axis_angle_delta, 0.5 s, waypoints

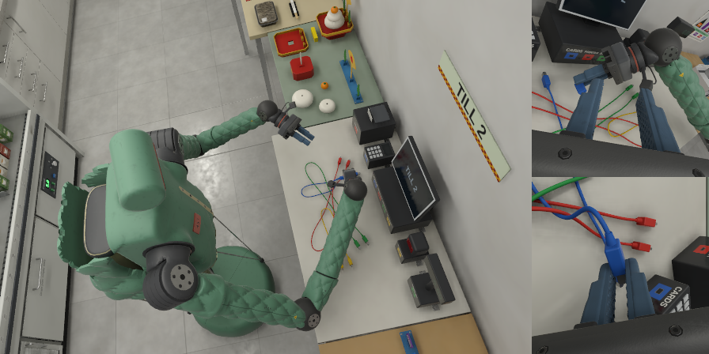R 741 175 940, 5 65 -76, 4 76 65, 12. L 608 287 1131, 67 -68 -32, -54 -73 42, 34. Base. Camera 478 -551 2468, -5 47 -88, 97 -17 -15

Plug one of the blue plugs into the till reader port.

right position: -0.7 0.0 0.4; rotation: 0.99 0.11 -0.12 5.2; gripper: 0.0
left position: 4.7 -5.1 -10.4; rotation: -0.24 0.81 0.54 25.2
base: 0.0 0.0 0.0
